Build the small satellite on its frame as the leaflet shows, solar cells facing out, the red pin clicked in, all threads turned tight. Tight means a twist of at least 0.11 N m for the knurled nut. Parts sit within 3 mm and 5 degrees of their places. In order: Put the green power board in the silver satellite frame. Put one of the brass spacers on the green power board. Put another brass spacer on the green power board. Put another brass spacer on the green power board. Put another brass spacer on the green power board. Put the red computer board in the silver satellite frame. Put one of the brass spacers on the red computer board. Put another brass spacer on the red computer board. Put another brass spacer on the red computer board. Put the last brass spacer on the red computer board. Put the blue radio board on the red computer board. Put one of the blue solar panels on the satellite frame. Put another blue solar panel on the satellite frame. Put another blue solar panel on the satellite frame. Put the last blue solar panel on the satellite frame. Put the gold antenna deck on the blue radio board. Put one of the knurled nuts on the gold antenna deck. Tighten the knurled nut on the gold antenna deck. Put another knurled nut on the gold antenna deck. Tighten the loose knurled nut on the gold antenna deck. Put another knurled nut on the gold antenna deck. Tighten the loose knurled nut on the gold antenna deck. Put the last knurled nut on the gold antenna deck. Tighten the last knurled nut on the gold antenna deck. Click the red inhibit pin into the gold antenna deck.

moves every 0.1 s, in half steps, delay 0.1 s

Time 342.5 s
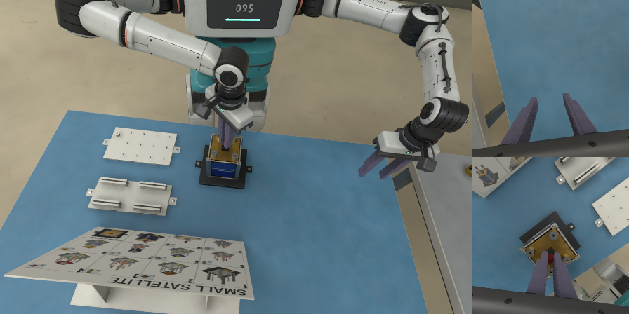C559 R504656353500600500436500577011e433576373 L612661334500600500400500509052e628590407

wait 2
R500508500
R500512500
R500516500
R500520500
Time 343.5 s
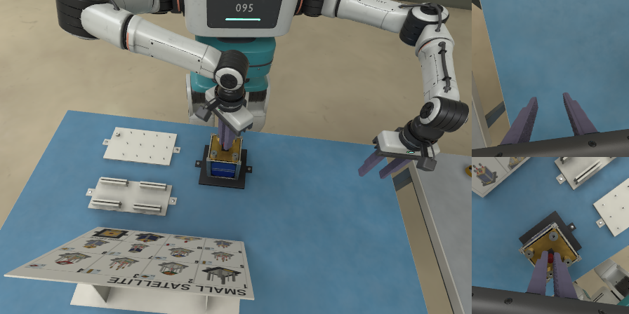C559 R504658353500600499436501577011e433577373 L612661335500600500400500509052e628590407

hold
R499516498
R499510498
R499504498
R500500500
R500498500
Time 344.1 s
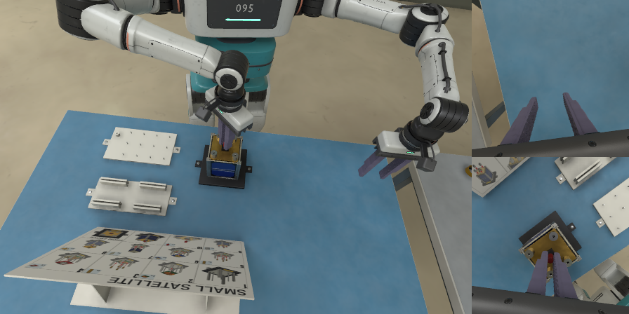C559 R504658353500600500436500577011e433577373 L612661334500600500400500509052e628590407

hold
hold
R500498500500500500510
hold
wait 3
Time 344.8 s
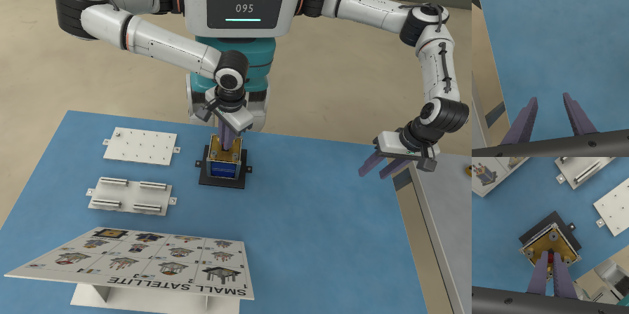C559 R504657353500600500436500577021e433577373 L612661334500600500400500509052e628590407

hold
hold
hold
R500482500
R496462500
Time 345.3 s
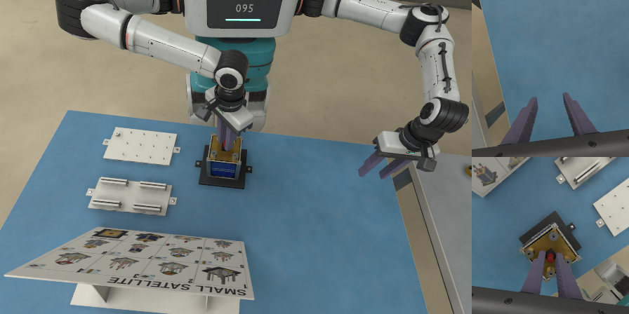C559 R504656353500600500436500577021e433576373 L612661334500600500400500509052e628590407

R475450506
R451446517500500500539
R428450524
R412458529
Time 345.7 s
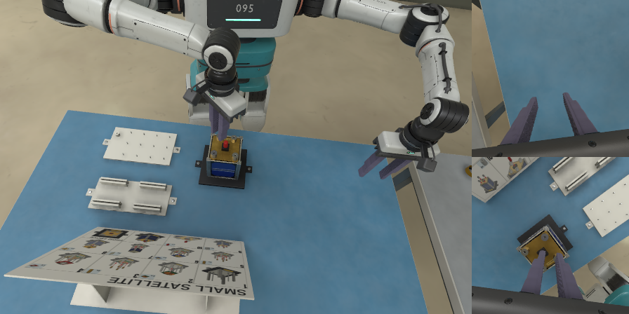C559 R495645357500600499436501577021e422572378 L612661334500600500400500509052e628590407

R404466532
R403472530e414500554
R406476531e420504557
R414480528
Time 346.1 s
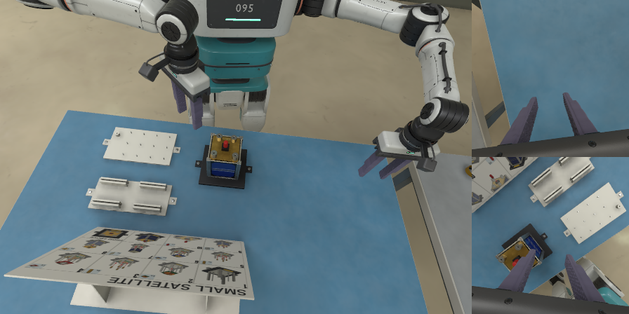C559 R474638363501600499436501577060e403572390 L612661334500600500400500509052e628590407

R436486522
R457492515
R478496507
hold
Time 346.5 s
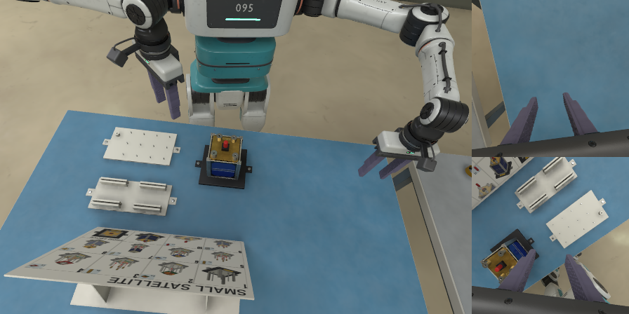C559 R464636367500600499436501577060e395575397 L612661334500600500400500509052e628590407

hold
hold
hold
hold
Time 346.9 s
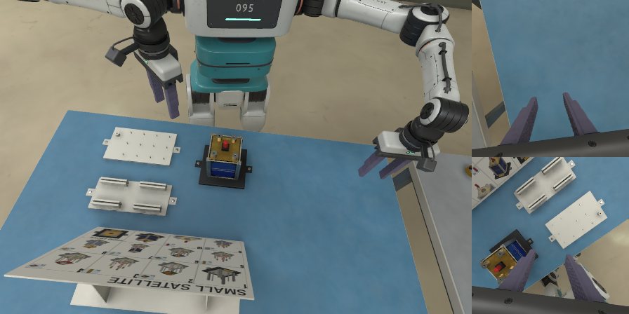C559 R464636367500600500436500577060e395575397 L612661334500600500400500509052e628590407

hold
hold
hold
hold
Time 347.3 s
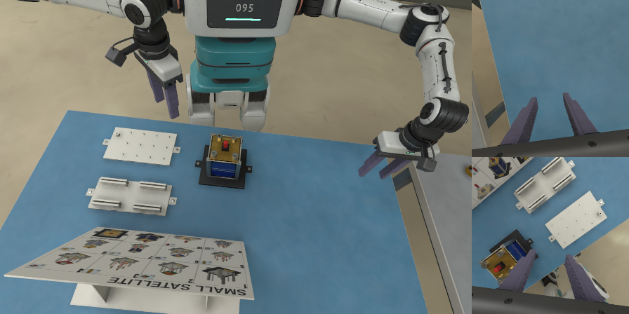C559 R464636367500600500436500577060e395575397 L612661334500600500400500509052e628590407

hold
hold
hold
hold
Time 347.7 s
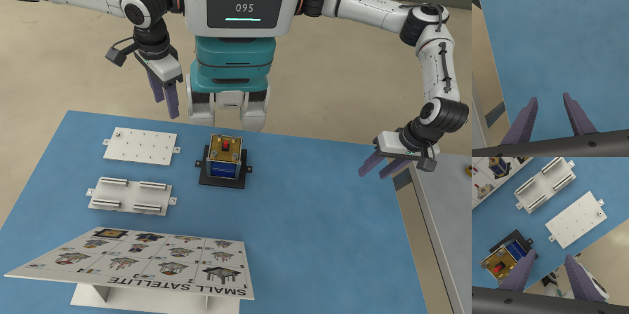C559 R464636367500600500436500577060e395575397 L612661334500600500400500509052e628590407

done
